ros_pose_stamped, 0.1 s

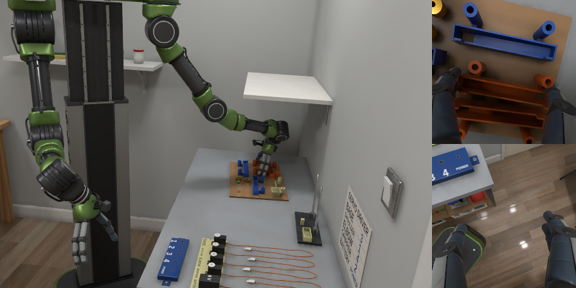R 597 -125 905, 32 17 -93, 68 -73 11, 126, tips 0 -75 146, 12 74 147, -12 74 147. L 80 722 827, -13 -29 -95, -93 37 1, 126, tips 0 81 143, 12 -78 144, -12 -83 142. Base. Camera 1577 -265 1556, -84 42 -33, 43 90 5
right_pose: {position: {x: 0.5973, y: -0.1249, z: 0.9050}, orientation: {x: -0.911, y: -0.368, z: -0.185, w: 0.017}}
right_gripper: {position: 0.1261}
right_thumb: {thumb_x: 0.0000, thumb_y: -0.0748, thumb_z: 0.1456}
right_index: {index_x: 0.0115, index_y: 0.0736, index_z: 0.1467}
right_middle: {middle_x: -0.0115, middle_y: 0.0736, middle_z: 0.1467}
left_pose: {position: {x: 0.0801, y: 0.7223, z: 0.8271}, orientation: {x: 0.553, y: -0.818, z: 0.085, w: 0.134}}
left_gripper: {position: 0.1261}
left_thumb: {thumb_x: 0.0000, thumb_y: 0.0808, thumb_z: 0.1429}
left_index: {index_x: 0.0115, index_y: -0.0778, index_z: 0.1443}
left_middle: {middle_x: -0.0115, middle_y: -0.0832, middle_z: 0.1417}
base: {forward: 0.0000, left: 0.0000, turn_left: 0.000}

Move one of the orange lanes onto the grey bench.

right_pose: {position: {x: 0.5974, y: -0.1249, z: 0.9050}, orientation: {x: -0.911, y: -0.368, z: -0.186, w: 0.017}}
left_pose: {position: {x: 0.0801, y: 0.7220, z: 0.8261}, orientation: {x: 0.553, y: -0.818, z: 0.085, w: 0.134}}
left_gripper: {position: 0.1245}
left_thumb: {thumb_x: 0.0000, thumb_y: 0.0545, thumb_z: 0.1505}
left_index: {index_x: 0.0115, index_y: -0.0629, index_z: 0.1488}
left_middle: {middle_x: -0.0115, middle_y: -0.0625, middle_z: 0.1488}
base: {forward: 0.0000, left: -0.0001, turn_left: 0.000}
